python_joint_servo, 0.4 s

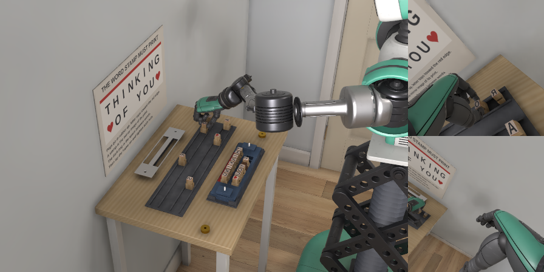R joints -2 138 40 110 118 -67 47, 442 -179 1278, 0 0 -100, 100 0 0, 96, tips 15 -12 123, 21 106 124, 4 106 125, -13 107 122, -28 104 102. L joints 93 29 -111 91 36 -56 89, 602 65 882, 17 0 -99, -99 0 -17, 5, tips 15 -32 124, 16 -60 125, 6 -44 73, -10 -40 66, -21 -39 59. Torso joints 280. Base. Camera 45 1426 1939, 30 -74 -60, -92 -38 0
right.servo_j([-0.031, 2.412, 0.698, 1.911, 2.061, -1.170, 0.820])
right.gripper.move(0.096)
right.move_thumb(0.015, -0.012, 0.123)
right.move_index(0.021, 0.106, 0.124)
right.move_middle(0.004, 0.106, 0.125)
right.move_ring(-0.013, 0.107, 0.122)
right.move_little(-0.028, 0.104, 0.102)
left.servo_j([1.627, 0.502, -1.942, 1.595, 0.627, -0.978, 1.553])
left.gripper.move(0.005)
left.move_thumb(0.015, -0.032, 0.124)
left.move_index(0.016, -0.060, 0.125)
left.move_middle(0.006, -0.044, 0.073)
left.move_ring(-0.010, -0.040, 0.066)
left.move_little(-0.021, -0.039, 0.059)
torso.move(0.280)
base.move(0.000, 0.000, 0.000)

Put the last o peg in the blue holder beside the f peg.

left.servo_j([1.633, 0.506, -1.939, 1.602, 0.634, -0.982, 1.547])
left.gripper.move(0.000)
left.move_thumb(0.017, -0.054, 0.116)
left.move_index(0.020, -0.040, 0.117)
left.move_middle(0.007, -0.044, 0.071)
left.move_ring(-0.010, -0.041, 0.063)
left.move_little(-0.021, -0.040, 0.057)
